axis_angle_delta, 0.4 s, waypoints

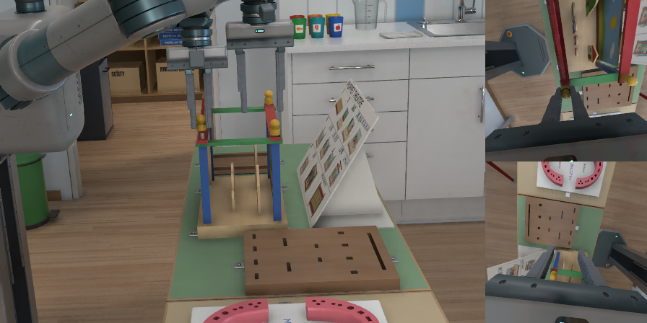R 550 -224 307, 0 0 -100, -100 0 0, 60. L 420 -98 243, 0 -13 -99, 100 0 0, 21. Base. Camera 501 -1658 660, 0 95 -31, 100 -2 -4

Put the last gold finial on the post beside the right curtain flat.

right position: 0.0 0.0 0.0; rotation: -0.98 -0.22 0.03 0.1
left position: -0.1 0.1 -1.1; gripper: 0.0
base: 0.0 0.0 0.0
